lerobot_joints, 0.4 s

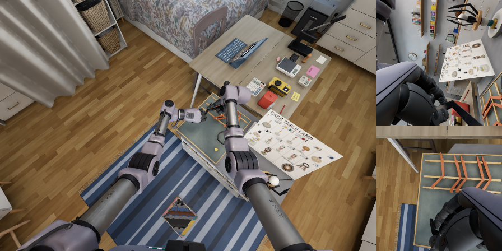R joints 40 -8 51 14 -83 73, 625 -86 270, -14 81 -56, 38 -48 -79, 10, tips 15 34 124, 22 60 125, 5 59 125, -11 40 66, -27 38 59. L joints 33 -9 46 72 -72 -139, 582 -56 241, 51 -60 -61, 40 80 -45, 0, tips 15 -36 124, 21 -55 125, 5 -45 63, -12 -43 56, -28 -40 51. Torso joints 639. Base. Head 5 69. Camera 216 5 1006, 36 3 -93, 9 -100 0
{"right_j1.pos": 40.4, "right_j2.pos": -8.4, "right_j3.pos": 51.0, "right_j4.pos": 14.1, "right_j5.pos": -82.7, "right_j6.pos": 72.6, "right_grip.pos": 10, "right_thumb_x.pos": 14.6, "right_thumb_y.pos": 34.4, "right_thumb_z.pos": 124.3, "right_index_x.pos": 21.6, "right_index_y.pos": 59.9, "right_index_z.pos": 125.1, "right_middle_x.pos": 5.0, "right_middle_y.pos": 58.8, "right_middle_z.pos": 125.3, "right_ring_x.pos": -11.3, "right_ring_y.pos": 40.1, "right_ring_z.pos": 66.0, "right_little_x.pos": -27.1, "right_little_y.pos": 38.0, "right_little_z.pos": 58.9, "left_j1.pos": 32.8, "left_j2.pos": -9.0, "left_j3.pos": 46.0, "left_j4.pos": 72.3, "left_j5.pos": -71.7, "left_j6.pos": -139.1, "left_grip.pos": 0, "left_thumb_x.pos": 14.5, "left_thumb_y.pos": -36.4, "left_thumb_z.pos": 123.8, "left_index_x.pos": 21.2, "left_index_y.pos": -55.4, "left_index_z.pos": 125.2, "left_middle_x.pos": 5.0, "left_middle_y.pos": -45.2, "left_middle_z.pos": 62.7, "left_ring_x.pos": -11.8, "left_ring_y.pos": -42.8, "left_ring_z.pos": 55.9, "left_little_x.pos": -27.8, "left_little_y.pos": -40.5, "left_little_z.pos": 51.0, "t1.pos": 638.8, "forward.pos": 0.0, "left.pos": 0.0, "turn_left.pos": 0.0, "pan.pos": 5.1, "tilt.pos": 68.7}

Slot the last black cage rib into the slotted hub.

{"right_j1.pos": 40.3, "right_j2.pos": -8.4, "right_j3.pos": 51.1, "right_j4.pos": 14.1, "right_j5.pos": -82.7, "right_j6.pos": 72.6, "right_grip.pos": 0, "right_thumb_x.pos": 14.6, "right_thumb_y.pos": 39.9, "right_thumb_z.pos": 124.3, "right_index_x.pos": 21.4, "right_index_y.pos": 53.5, "right_index_z.pos": 125.1, "right_middle_x.pos": 5.0, "right_middle_y.pos": 52.4, "right_middle_z.pos": 125.3, "right_ring_x.pos": -11.4, "right_ring_y.pos": 40.2, "right_ring_z.pos": 65.5, "right_little_x.pos": -27.2, "right_little_y.pos": 38.0, "right_little_z.pos": 59.0, "left_j1.pos": 32.8, "left_j2.pos": -9.0, "left_j3.pos": 46.0, "left_j4.pos": 72.3, "left_j5.pos": -71.7, "left_j6.pos": -139.1, "left_grip.pos": 0, "left_thumb_x.pos": 18.0, "left_thumb_y.pos": -48.4, "left_thumb_z.pos": 119.8, "left_index_x.pos": 20.2, "left_index_y.pos": -44.0, "left_index_z.pos": 120.6, "left_middle_x.pos": 5.0, "left_middle_y.pos": -44.8, "left_middle_z.pos": 62.7, "left_ring_x.pos": -11.7, "left_ring_y.pos": -42.9, "left_ring_z.pos": 56.0, "left_little_x.pos": -27.6, "left_little_y.pos": -40.6, "left_little_z.pos": 51.0, "t1.pos": 638.8, "forward.pos": 0.1, "left.pos": -0.1, "turn_left.pos": 0.0, "pan.pos": 5.1, "tilt.pos": 68.7}
